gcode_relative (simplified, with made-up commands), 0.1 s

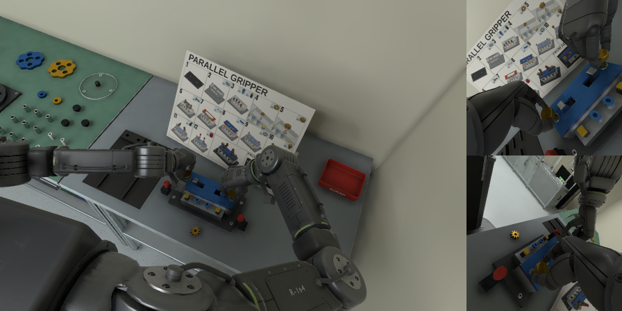R 442 -201 97, 0 -1 -100, -13 99 -1, 10, tips 15 24 104, 12 57 105, 6 37 55, -8 34 49, -18 33 44. L 463 -58 100, -2 0 -100, -96 29 1, 11, tips 11 -24 104, 12 -57 106, 5 -37 55, -8 -33 49, -18 -33 45. Base. Camera 70 -265 876, 53 11 -84, 28 -96 6

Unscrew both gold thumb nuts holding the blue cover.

T1 G91 G1 X0.0 Y0.0 Z0.0 A0.4 B0.0 C-9.4 S12.1
T1 M100 (index) -0.1 1.1 0.0
T2 G91 G1 X-0.1 Y-0.5 Z-0.2 A0.1 B0.4 C-9.2 S11.8
T2 M100 (thumb) 0.3 1.1 0.1
T2 M100 (index) 0.2 -1.2 0.1
